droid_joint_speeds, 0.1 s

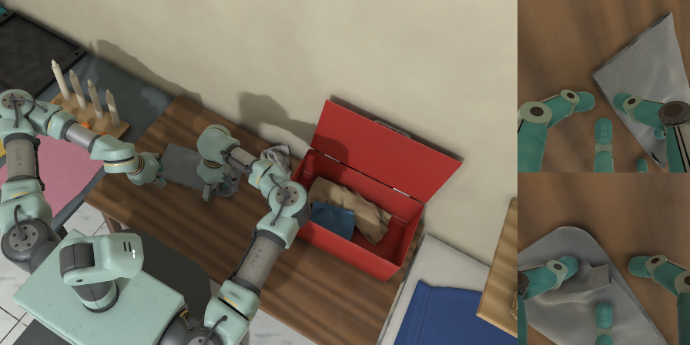R joints 98 4 -105 84 127 -92 -26, 497 44 16, 0 0 -100, -65 76 0, 56, tips 0 -37 147, 31 18 147, -31 18 146. L joints 94 53 -100 141 -148 95 73, 430 200 36, 43 -8 -90, 89 20 40, 22, tips 0 19 147, 17 -9 146, -16 -10 147. Torso joints 245. Base. Camera -84 -304 1232, 49 18 -85, 49 -87 10

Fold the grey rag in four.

[0.00, 0.04, 0.00, 0.05, -0.01, 0.01, 0.00, 0.43, 0.000, -0.022, 0.000, 0.000, 0.000, 0.000, 0.000, 0.000, 0.000, 0.00, 0.00, 0.00, 0.00, 0.00, 0.00, 0.00, 0.85, 0.000, 0.000, 0.000, 0.000, 0.000, 0.000, 0.000, 0.000, 0.000, 0.000, 0.000, 0.000, 0.00]
